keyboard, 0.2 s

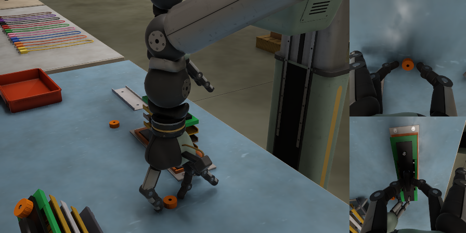R -19 349 806, 0 100 -1, 87 0 49, 9, tips 0 -15 145, 23 98 133, 0 12 146, -23 98 133. L -16 470 595, 0 100 0, -77 0 -64, 38, tips 0 29 145, 23 -96 135, 0 -27 146, -23 -96 135. Base. Camera 488, -1 45 90, 100 1 0

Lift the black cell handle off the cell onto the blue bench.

R> d1 r10 x9 thumb 0 2 0 index 0 -5 4 ring 0 -3 3 L> ring 0 -1 -1
